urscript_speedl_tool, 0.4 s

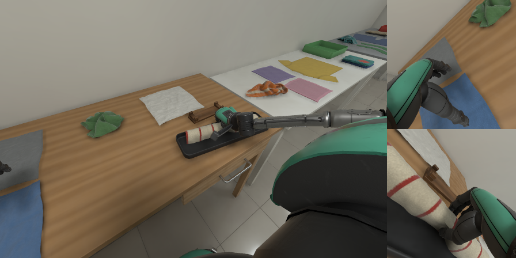R 141 476 525, 13 91 39, -44 -30 85, 34, tips 18 18 125, 20 68 127, 4 66 127, -13 60 121, -28 58 109. L -478 388 178, 0 100 -1, 52 -1 -86, 96, tips 16 13 123, 21 -106 124, 4 -107 125, -13 -107 122, -28 -104 102. Base. Head -31 41. Camera 1385, 2 69 72, 100 -3 0

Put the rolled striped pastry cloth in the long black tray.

speedl(in_tool([0.004, -0.024, 0.013, 0.00, 0.00, 0.00]), a=5) # right
rq_move(203) # right
set_thumb([0.000, 0.000, 0.000]) # right
set_index([0.000, 0.000, 0.000]) # right
set_middle([0.000, 0.000, 0.000]) # right
set_ring([0.000, 0.000, 0.000]) # right
set_little([0.000, 0.000, 0.000]) # right
speedl(in_tool([0.000, 0.000, 0.000, 0.00, 0.00, 0.00]), a=5) # left
rq_move(0) # left
set_thumb([0.000, 0.000, 0.000]) # left
set_index([0.000, 0.000, 0.000]) # left
set_middle([0.000, 0.000, 0.000]) # left
set_ring([0.000, 0.000, 0.000]) # left
set_little([0.000, 0.000, 0.000]) # left
set_base([0.000, 0.000, 0.000])
set_head([0.00, 0.00])
